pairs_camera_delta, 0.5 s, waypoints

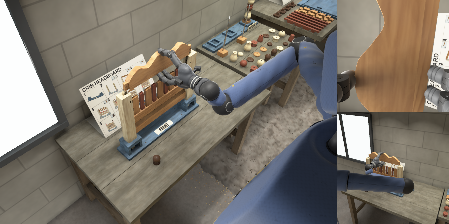R -26 -211 1194, -71 -50 50, 2 70 72, 92, tips 0 -60 177, 15 55 178, -15 55 178. Base. Camera 1889, 1 -68 -74

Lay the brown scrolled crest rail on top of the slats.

position x=-1 y=+18 z=+19 rotation rx=-0.1 ry=-0.3 rz=-0.4 grip=-15 thumb thumb_x=+0 thumb_y=+24 thumb_z=-2 index index_x=+0 index_y=-19 index_z=-2 middle middle_x=+0 middle_y=-20 middle_z=-2 | base forward=+0 left=+0 turn_left=+0.0
